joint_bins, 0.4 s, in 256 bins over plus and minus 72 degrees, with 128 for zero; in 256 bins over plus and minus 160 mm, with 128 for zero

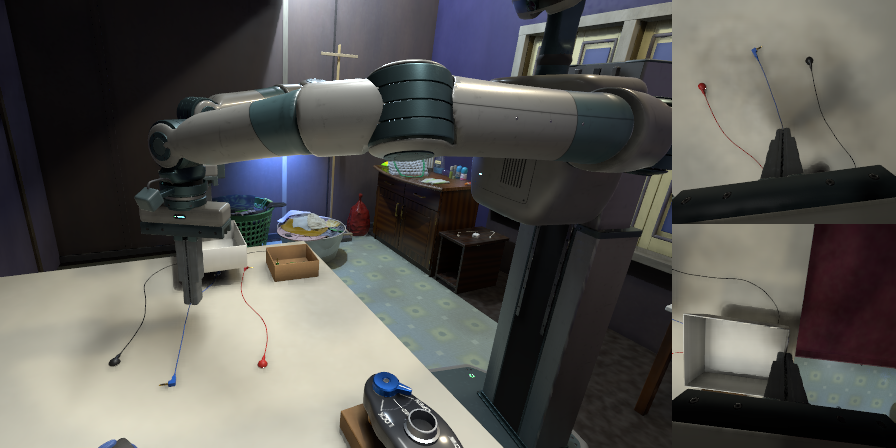R joints 94 17 -103 56 -80 83 -152, 779 -156 72, 0 0 -100, 17 -98 0, 2. L joints 94 10 -111 51 -74 77 -67, 783 105 45, 0 0 -100, 96 -27 0, 1. Torso joints 635. Camera 692 700 383, -24 -91 -33, -97 24 5

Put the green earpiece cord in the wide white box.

128 128 128 128 128 128 128 6 136 128 132 128 131 137 127 8 128
